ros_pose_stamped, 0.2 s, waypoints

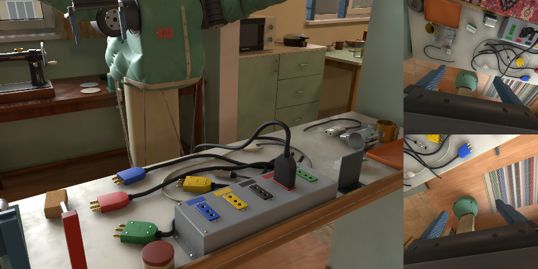R 515 -407 1221, 1 6 -100, -17 -98 -6, 110. L 836 96 1276, 0 0 -100, 0 -100 0, 110. Camera 1478 -676 1338, -79 48 -39, 52 85 -1
right_pose: {position: {x: 0.5148, y: -0.4074, z: 1.2211}, orientation: {x: -0.996, y: 0.084, z: -0.001, w: 0.032}}
right_gripper: {position: 0.1100}
left_pose: {position: {x: 0.8355, y: 0.0958, z: 1.2756}, orientation: {x: -1.000, y: 0.000, z: 0.001, w: 0.001}}
left_gripper: {position: 0.1100}

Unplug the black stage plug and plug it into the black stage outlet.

right_pose: {position: {x: 0.5215, y: -0.4176, z: 1.2201}, orientation: {x: -0.987, y: 0.152, z: -0.002, w: 0.060}}
left_pose: {position: {x: 0.8355, y: 0.0964, z: 1.2756}, orientation: {x: -1.000, y: -0.001, z: 0.001, w: 0.001}}
